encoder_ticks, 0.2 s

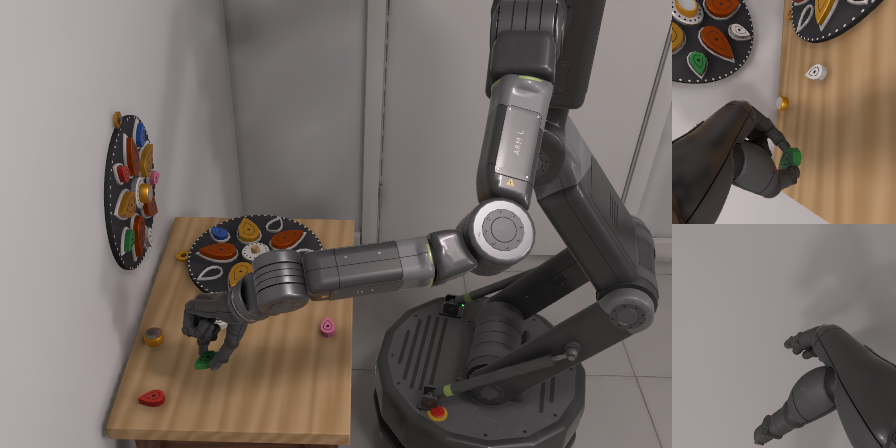R joints 87 37 -64 118 -158 73 -37, 548 -41 1312, 62 76 -19, 78 -61 11, 96, tips 15 -12 123, 21 106 124, 4 106 125, -13 107 122, -28 104 102. L joints -5 54 21 72 80 -55 -82, 399 640 828, 25 35 -90, -80 60 1, 10, tips 15 -29 124, 15 -62 125, 7 -44 67, -10 -40 59, -21 -40 54. Torso joints 335. Base. Camera 0 1349 1685, 21 -76 -61, -96 -27 0
3040,2464,1319,3391,251,2873,1626,96,15,-12,123,21,106,124,4,106,125,-13,107,122,-28,104,102,1986,2660,2288,2864,2958,1424,1117,10,15,-29,124,15,-62,125,7,-44,67,-10,-40,59,-21,-40,54,335,0,0,2048

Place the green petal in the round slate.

3041,2463,1320,3390,252,2874,1625,96,15,-12,123,21,106,124,4,106,125,-13,107,122,-28,104,102,1925,2591,2319,3068,2698,1445,1474,0,16,-43,120,17,-49,122,7,-44,65,-10,-41,57,-21,-41,52,334,0,0,2048
